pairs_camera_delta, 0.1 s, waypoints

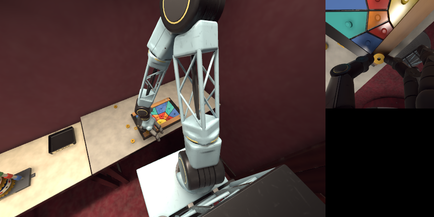R -105 158 870, -1 61 79, 93 30 -22, 21, tips 0 -26 175, 30 94 176, 0 19 178, -30 95 176. Base. Head -24 52. Camera 1705, 0 -62 -79

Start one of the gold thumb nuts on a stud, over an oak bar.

position x=+0 y=+3 z=+4 grip=-14 thumb thumb_x=+0 thumb_y=+18 thumb_z=-7 index index_x=+0 index_y=+0 index_z=+0 middle middle_x=+0 middle_y=-28 middle_z=-13 ring ring_x=+0 ring_y=+0 ring_z=+0 | base forward=+0 left=+0 turn_left=+0.0 | head pan=-0.3 tilt=+0.0
